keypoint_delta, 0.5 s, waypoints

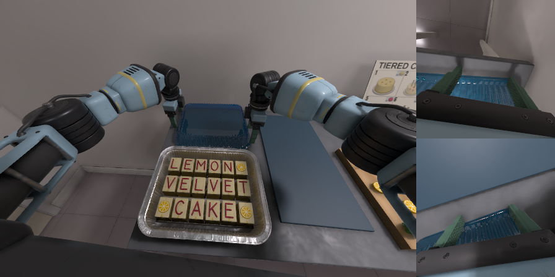R 183 422 412, -1 99 -11, -14 -11 -98, 89. L -144 421 513, 2 99 12, 13 -12 98, 90. Base. Head 7 48. Camera 440, 0 74 67, 100 0 0

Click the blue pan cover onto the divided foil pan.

R497500499498500501500500500 L503500499502500501503500501 B500500500 E499500
